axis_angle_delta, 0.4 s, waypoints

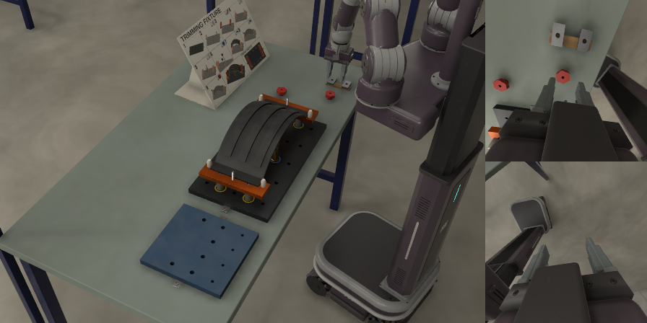R 76 -442 301, 0 -1 -100, 0 -100 1, 74. L 377 -95 97, 0 1 -100, -97 -26 -1, 42. Base. Camera -531 1424 1320, 48 -53 -69, -74 -67 0

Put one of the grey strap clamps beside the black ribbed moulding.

left position: 0.4 -7.7 -3.4; rotation: -0.98 -0.18 0.02 0.6
base: 0.0 0.0 0.0
